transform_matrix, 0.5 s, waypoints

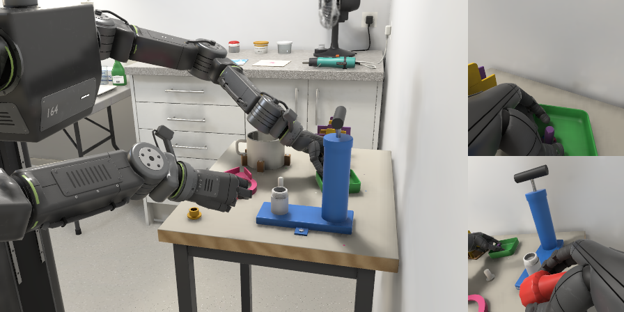R 462 -57 932, 3 81 -58, 100 -4 0, 32, tips 13 13 104, 20 58 105, 6 58 106, -8 36 47, -18 35 43. L 640 185 879, 45 -52 -73, -75 -66 0, 17, tips 12 -18 104, 12 -61 105, 6 -36 62, -9 -34 54, -18 -33 49. Base. Camera 656 -796 1292, -23 91 -36, 97 23 -3
right matrix: 0.027 0.999 0.031 0.462 0.584 -0.041 0.811 -0.057 0.811 -0.004 -0.584 0.932; gripper: 0.032; thumb: 0.013 0.013 0.104; index: 0.020 0.058 0.105; middle: 0.006 0.058 0.106; ring: -0.008 0.036 0.047; little: -0.018 0.035 0.043
left matrix: 0.480 -0.752 0.452 0.640 -0.548 -0.659 -0.516 0.185 0.685 0.000 -0.728 0.879; gripper: 0.017; thumb: 0.012 -0.018 0.104; index: 0.012 -0.061 0.105; middle: 0.006 -0.036 0.062; ring: -0.009 -0.034 0.054; little: -0.018 -0.033 0.049
base: 0.000 0.000 0.000

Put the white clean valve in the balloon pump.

right matrix: 0.026 0.999 0.032 0.462 0.584 -0.041 0.811 -0.057 0.811 -0.003 -0.584 0.932; gripper: 0.017; thumb: 0.015 0.036 0.099; index: 0.018 0.045 0.102; middle: 0.006 0.049 0.103; ring: -0.008 0.035 0.048
left matrix: 0.438 -0.819 0.371 0.605 -0.664 -0.573 -0.481 0.170 0.606 -0.036 -0.795 0.954; index: 0.012 -0.060 0.105; ring: -0.009 -0.034 0.055
